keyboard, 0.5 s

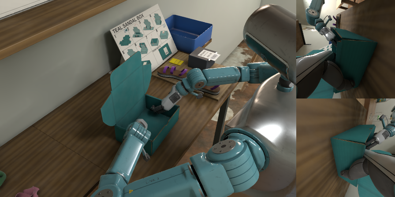R 38 819 970, -56 64 53, -55 19 -81, 7, tips 15 43 124, 21 66 124, 4 64 125. L -78 810 785, -53 77 36, -52 5 -85, 43, tips 15 -16 124, 21 -77 125, 4 -71 125. Base. Camera 853, 0 62 78, 100 1 0

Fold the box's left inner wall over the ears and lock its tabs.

R> x7 L> a3 f2 s5 i1 j1 x30 thumb 2 -20 -4 index 0 12 -2 middle 0 6 -1
